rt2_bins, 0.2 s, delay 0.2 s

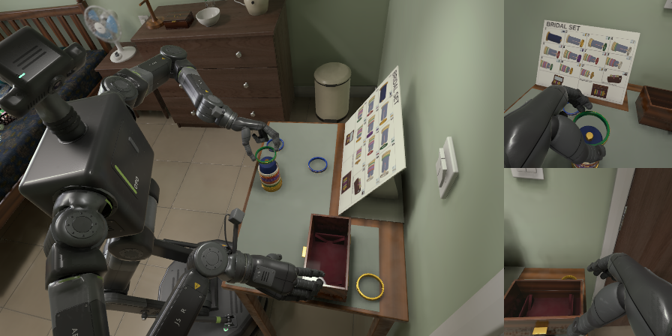R 433 -270 201, 45 35 -82, 77 -62 15, 94, tips 15 -8 124, 21 101 126, 4 102 126, -12 102 122, -28 101 104. L 399 132 168, 21 -64 -74, -97 -22 -8, 64, tips 16 -7 124, 24 -84 125, 6 -87 126, -10 -41 64, -21 -40 58. Camera 430 -557 915, -8 64 -76, 98 -9 -18

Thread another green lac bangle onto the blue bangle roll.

0 128 128 128 128 128 128 5 128 128 128 128 128 128 128 128 128 128 128 128 128 128 128 128 128 128 128 128 128 127 128 128 128 128 128 128 128 128 128 128 128 128 128 128 128
